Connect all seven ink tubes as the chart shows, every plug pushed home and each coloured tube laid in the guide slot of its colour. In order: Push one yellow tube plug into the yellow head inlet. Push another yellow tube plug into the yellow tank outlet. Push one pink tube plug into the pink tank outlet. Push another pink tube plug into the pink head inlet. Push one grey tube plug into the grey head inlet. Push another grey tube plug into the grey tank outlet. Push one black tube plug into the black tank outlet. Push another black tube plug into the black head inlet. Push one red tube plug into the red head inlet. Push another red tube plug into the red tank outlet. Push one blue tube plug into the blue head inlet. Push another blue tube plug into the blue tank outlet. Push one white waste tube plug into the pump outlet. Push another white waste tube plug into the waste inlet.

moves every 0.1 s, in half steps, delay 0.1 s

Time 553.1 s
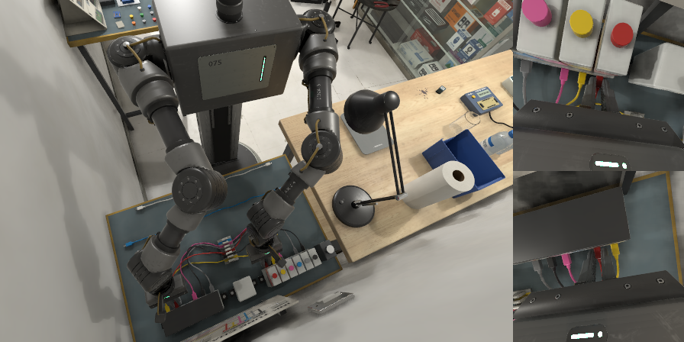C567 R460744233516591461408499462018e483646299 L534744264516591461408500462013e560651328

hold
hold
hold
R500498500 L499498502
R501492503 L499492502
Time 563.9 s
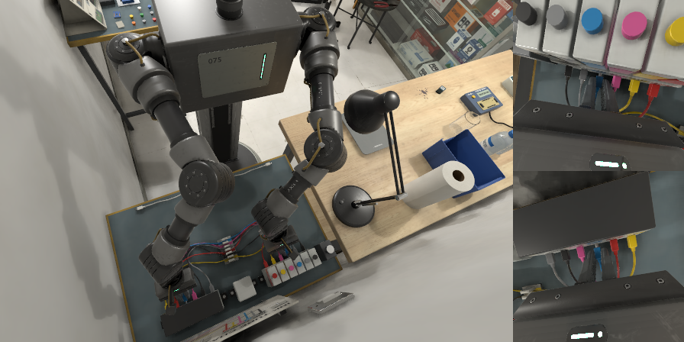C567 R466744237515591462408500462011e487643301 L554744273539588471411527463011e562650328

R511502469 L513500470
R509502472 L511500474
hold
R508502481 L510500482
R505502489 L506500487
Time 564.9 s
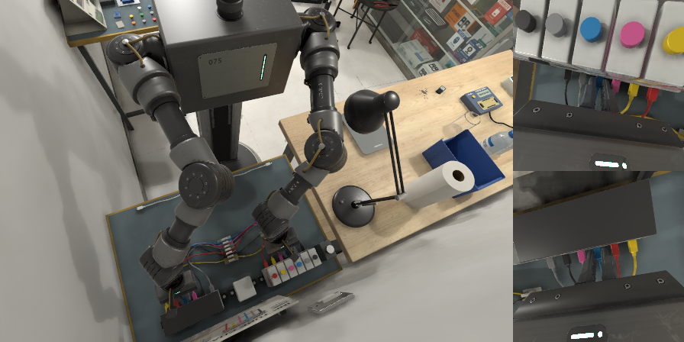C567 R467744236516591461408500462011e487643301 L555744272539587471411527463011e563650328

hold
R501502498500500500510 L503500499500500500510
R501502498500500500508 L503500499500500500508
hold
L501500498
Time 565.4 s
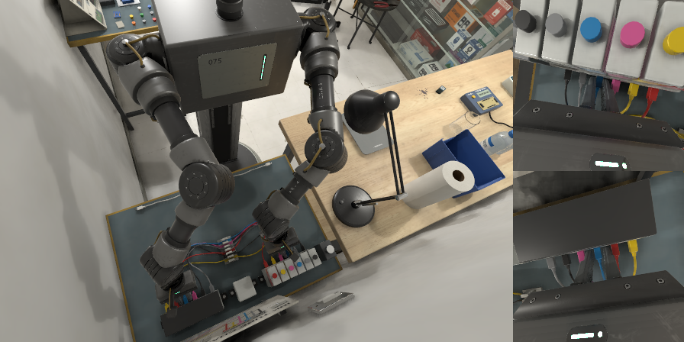C567 R467745236516591461408500462019e487643301 L555744272539587471411527463019e563650328

hold
hold
R499498502 L499498502
R499494502 L496494502
R499486504 L495486504
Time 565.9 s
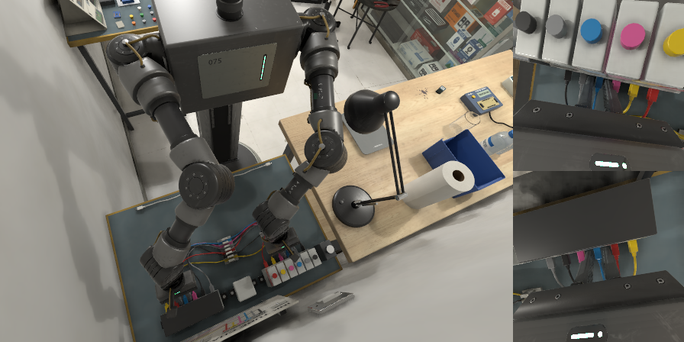C567 R467744236516591461408500462019e487643301 L555744272539587471411527463019e563649328

R494474513503504499500 L489476512502496501500
R487466525506512502500e514466507 L489468524502488504500
R477466540514524505500e518458510 L483468542504474508500
R473470554520536506507e520456514 L484470559505462511507e504474498
R466476564523544506500 L485476572505454513500e507468497
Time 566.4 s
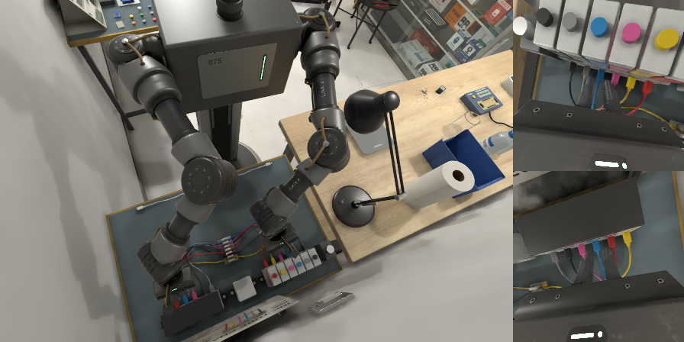C567 R464738241510593465404500472019e491635303 L552738278539589476415525454019e564645327

R461482571524548504500 L485482579504450515500e513460499
R456490579521550502500 L482488587503450514500e514466497
R455498583514552500500 L479496595501450513500e512468496
R453508594510552500500 L476506602499450509500e504472498
R451506593504552501500e510484510 L476508605495448507500e494472498
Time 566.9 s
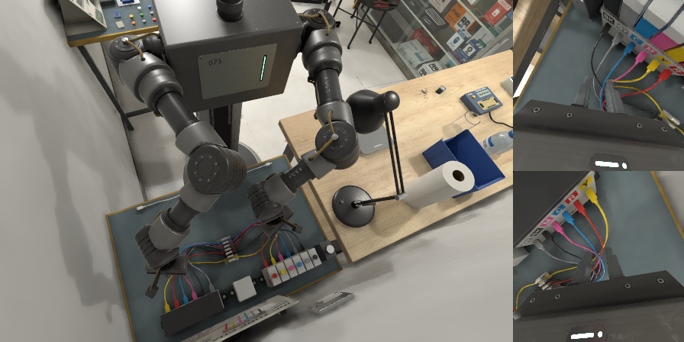C567 R454735259497598478401500512026e494629306 L547735298535593492437517424026e567636327

R450512597502550501500e505490506 L474514608494450505500e487478498
R450512594500550500500e503494502 L475512607495450504500e493486500
R450512594500552500500e502504501 L474514608495450504500e496508499
R450512594500552500500e500510500 L474514608493450503500e488510497
R452512595502550501500e498516496 L473514607493450503500e483506500
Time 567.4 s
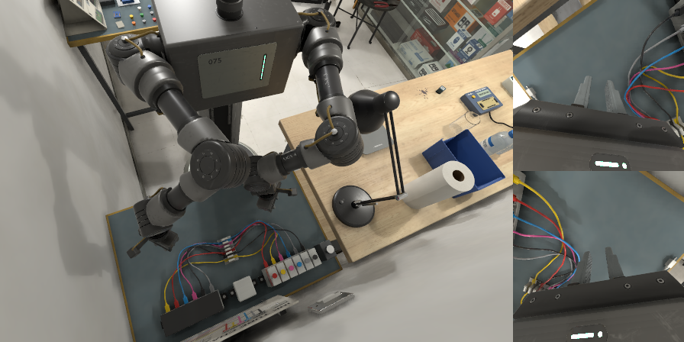C567 R443738280490598481413500549026e495628306 L542737321533594500469511405026e565634327

R452512595502550501500e491522492 L474512606494450501500e478516500
R450512594500550500500e486526488 L473514607494450501500e479532498
R450512594500550500500e480532484 L473514607493452500500e476540500
R452512591500548500500e475534480 L476512602493452500500e476538500
R458510583502544501500e474534482 L478510592494456498500
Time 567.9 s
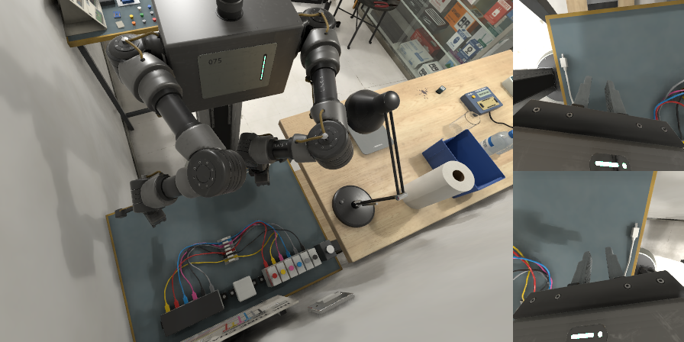C567 R430741305483598488444500583026e491635303 L535741349530595507513503401026e559641327

R466508564502536501500e475528483 L483508571496466499500
R478506543500524500500 L488506550498478499500
R489504524500512500500 L493502524498488499500
hold
hold
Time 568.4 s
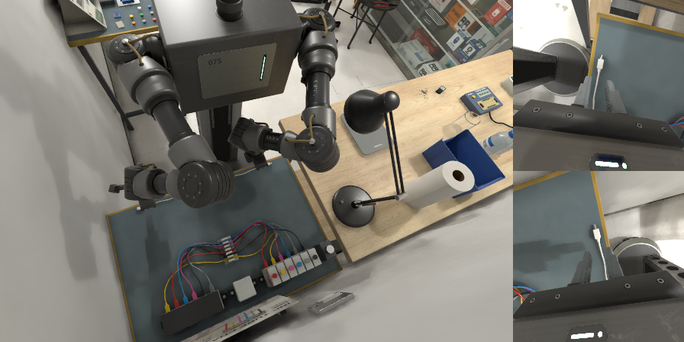C567 R424743317480598492464500593026e487640300 L532742362529595510534500406026e555645327

hold
hold
R493506495499498502500 L508508503
R487514494498498506500 L515516506500498500500
R477526491497498512500 L526526508502496501500
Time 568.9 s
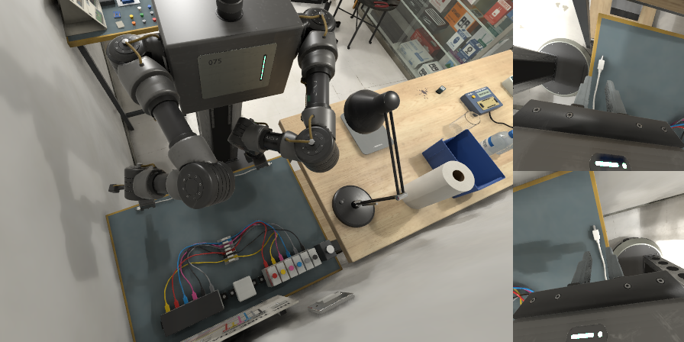C567 R423743317480598492463500593026e487641301 L532743362529595510535500406026e555646327

R472534488495498514500 L530534509502494501500
R474536489495498511500 L530538509
R481534492495498507500 L522536507
R486528495 L512528503
R491518499 L505518503
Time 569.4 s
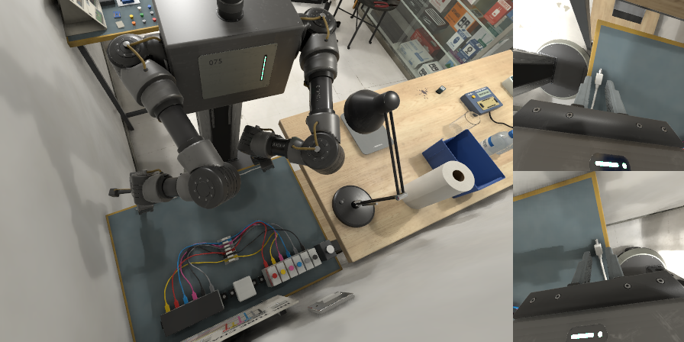C567 R418752314472595489462500593026e491654305 L539752364528595512537501407026e562654329

R496508499499500502500 L503508502
hold
hold
R500500500
R500500500500500500474 L498500499500500500474
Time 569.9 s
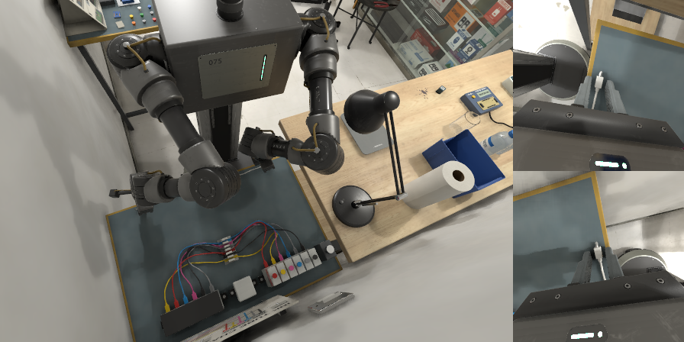C567 R417753314471595488462500593026e491655306 L539753364528595512537500407026e562655329

hold
L500500500
hold
R500500500
hold
